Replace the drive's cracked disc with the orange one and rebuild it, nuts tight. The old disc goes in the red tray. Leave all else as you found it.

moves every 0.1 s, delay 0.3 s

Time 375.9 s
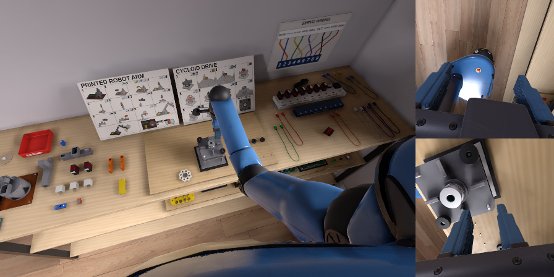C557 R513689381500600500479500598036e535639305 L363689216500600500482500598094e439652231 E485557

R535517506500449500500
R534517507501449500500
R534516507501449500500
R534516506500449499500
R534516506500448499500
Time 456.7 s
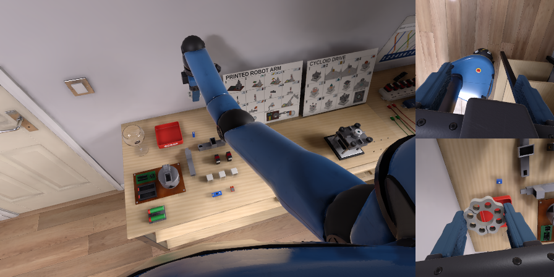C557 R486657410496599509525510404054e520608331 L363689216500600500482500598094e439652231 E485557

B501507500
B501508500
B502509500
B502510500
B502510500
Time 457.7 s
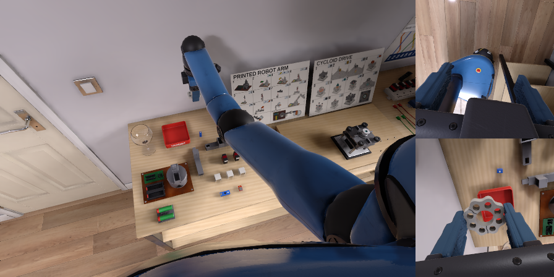C557 R486657410496599509525510404054e520608331 L363689216500600500482500598094e440652231 E485557

B502510500
B501510500
B502510500
B502509500
B502509500
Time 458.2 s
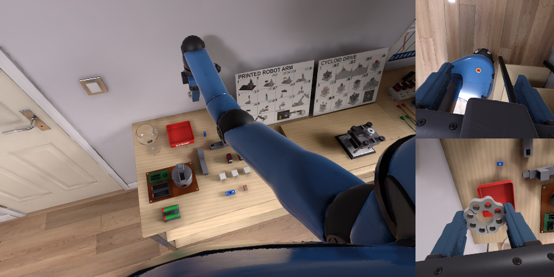C557 R486657410496599509525510404054e520608331 L363689216500600500482500598094e440652231 E485557

B501509500
B501508500
B501507500
B501507500
B501506500
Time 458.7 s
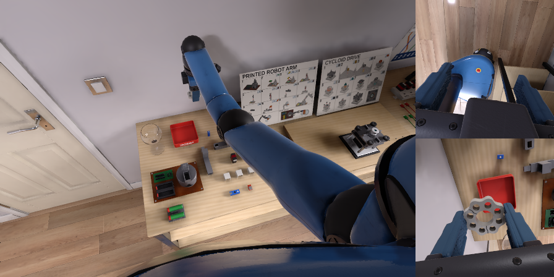C557 R486657410496599509525510404054e520608331 L363689216500600500482500598094e439652231 E485557

B501505500
B501504500
B501504500
hold
B500502500
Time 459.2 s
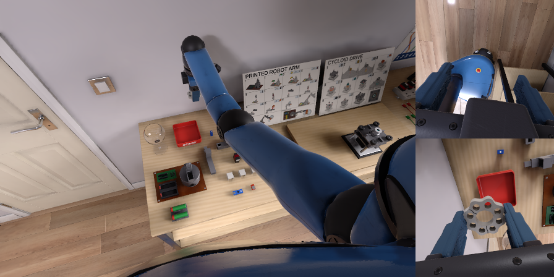C557 R486657410496599509525510404054e520608331 L363689216500600500482500598094e439652231 E485557

hold
hold
hold
hold
hold
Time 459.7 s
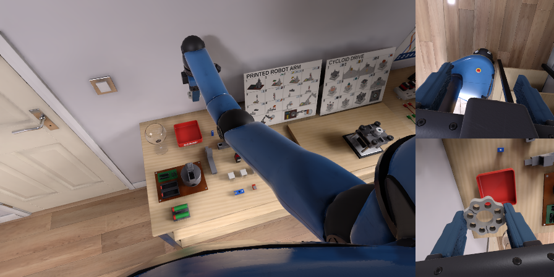C557 R486657410496599509525510404054e519608331 L363689216500600500482500598094e439652231 E485557

hold
hold
hold
hold
hold
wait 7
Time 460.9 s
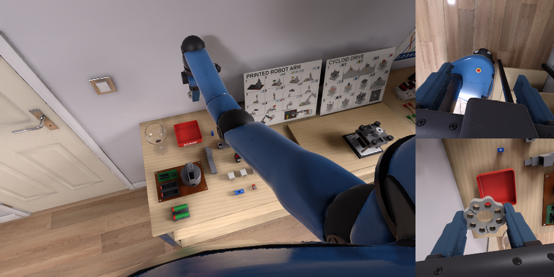C557 R486657410496599509525510404054e519608331 L363689216500600500482500598094e439652231 E485557

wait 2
R500500500
R500503500e500503500 L500503500e500503500
R500508500e500509500 L500508500e500509500
R500513500e500514500 L500513500e500514500
R500517500e500518500 L500518500e500518500
R500522500e500521500 L500522500e501520500
R500526500e500522499 L500526500e502521500
R500524500e500521499 L500524500e501520500
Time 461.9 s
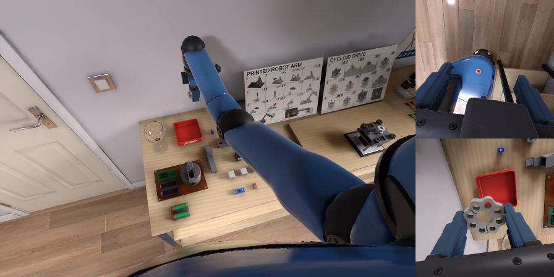C557 R486657410496599510525510404054e519607331 L363689216500600500482500598094e439651231 E485557

R500521499e500521500 L500521500e501520500
R500520499e500521500 L500519499e500520500
R501520500e500520500 L500520499e500520500
R501518500e500520500 L500519500e500520500
R500519500e500520500 L500519500e500520500
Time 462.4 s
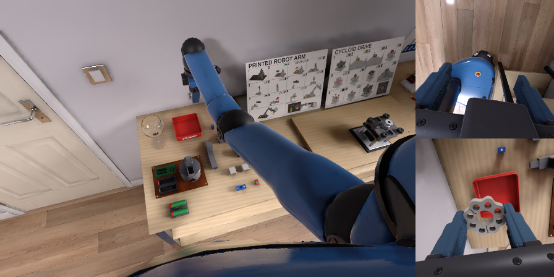C557 R486659410496599509525510404054e519607331 L363691216500600500482500598094e439651231 E485557

R500519500e500520500 L500519500e500520500
R500520500e500520500 L500520500e500520500
R500519500e500520500 L500519500e500520500
R500519499e500520500 L500519500e500520500
R500519500e500520500 L500519500e500520500
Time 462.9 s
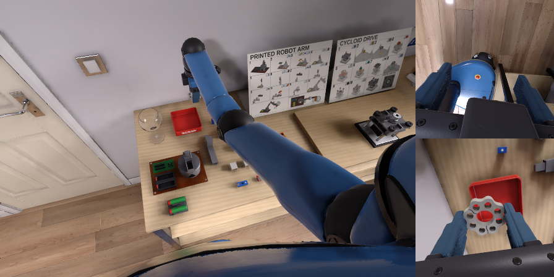C557 R486659410496599510525510404054e519607331 L363691216500600500482500598094e439651231 E485557

R500520500e500520500 L500520500e500520500
R500519500e500520500 L500519499e500520500
R500518500e500520500 L500518499e500520500
R500520499e500521500 L500520500e500520500
R500519500e500520500 L500520500e500520500
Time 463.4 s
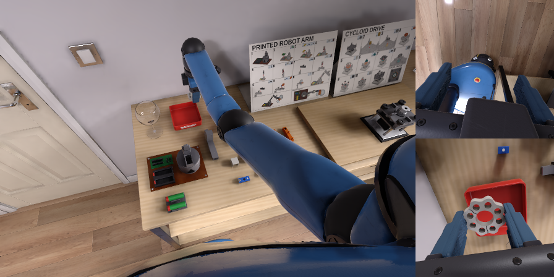C557 R486659410496599510525510404054e519607331 L363690216500600500482500598094e439651231 E485557

R500520500e500520500 L501520500e500520500
R500519500e500520500 L500519500e500520500
R500516500e500520500 L500516500e499520500
R500510500e500516500 L500510500e498517500
R501505500 L500505500e499509500
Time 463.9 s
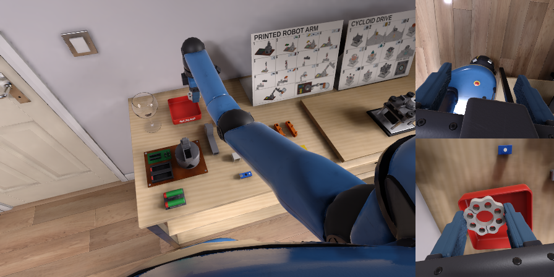C557 R486658410496599509525510404054e519607331 L363690216500600500482500598094e439651231 E485557

hold
hold
R500500499
hold
hold
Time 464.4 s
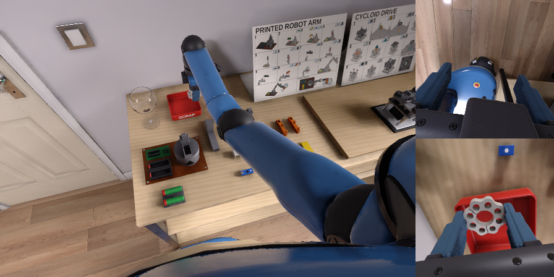C557 R486657410496599509525510404054e519608331 L363688216500600500482500598094e439652231 E485557

R495500498
R487501494
R482502491
R481505490
R485509492
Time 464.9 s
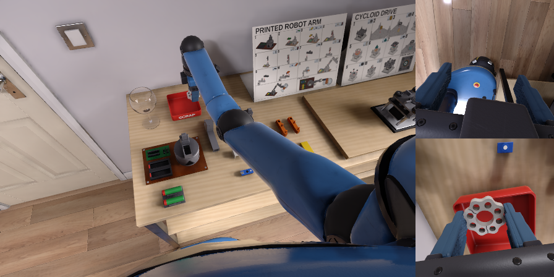C557 R484657409496599509525510404054e519608331 L363689216500600500482500598094e439652231 E485557

R491514495
R497516498
R500516500
R500511500
R500505500
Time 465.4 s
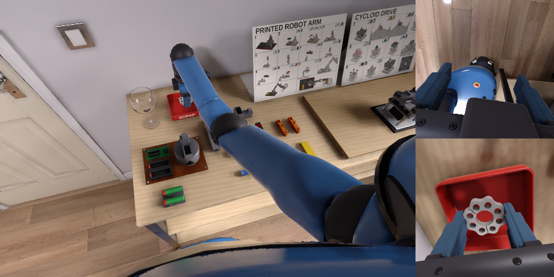C557 R477662406496599509525510404054e515609329 L363689216500600500482500598094e439652231 E485557

hold
hold
hold
R501501500
R501503500
R501504499
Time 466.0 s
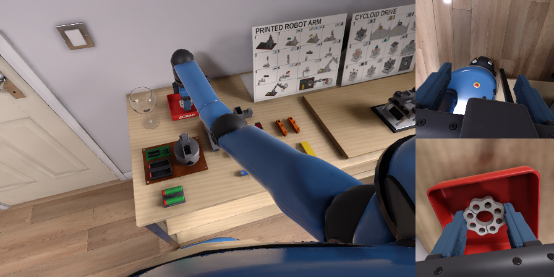C557 R477666406496599509525510404054e515610328 L363689216500600500482500598094e439652231 E485557

R500504499
R500505500
R500505500
R500503500
hold
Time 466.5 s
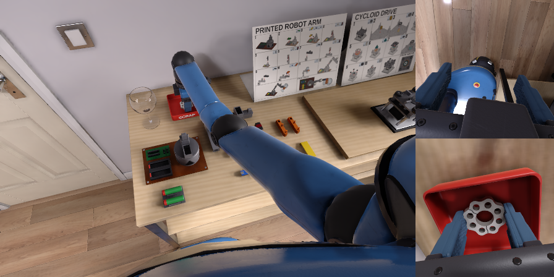C557 R477668405496599509525510404054e515610328 L363689216500600500482500598094e439652231 E485557

hold
R500501500500500500510
R500501500500500500508
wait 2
R500499500
R500493500
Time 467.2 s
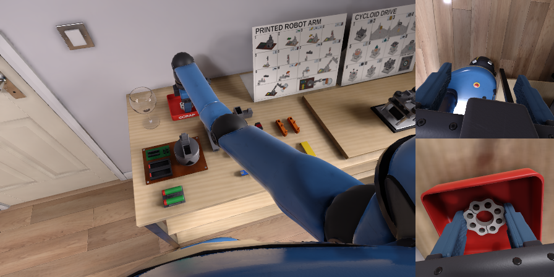C557 R477669406496599509525510404058e515610328 L363689216500600500482500598094e439652231 E485557

R500485500
R500475500
R501466500500500500532
R501458498
R502455497
